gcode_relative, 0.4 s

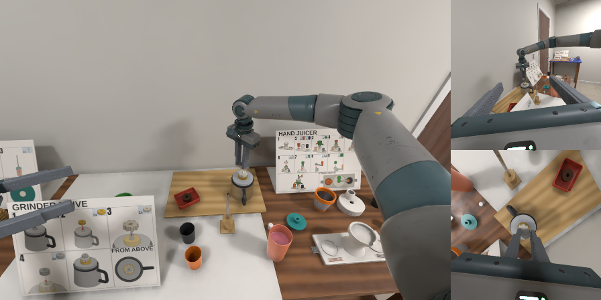R 703 -313 188, 0 0 -100, 91 42 0, 24. L 540 198 401, 24 -97 -9, -97 -25 7, 128. Base. Camera 138 -31 725, 75 -28 -59, -35 -94 0

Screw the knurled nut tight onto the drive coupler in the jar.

T1 G91 G1 X-1.8 Y-4.3 Z-12.2 A0.0 B0.0 C2.3 S0.0
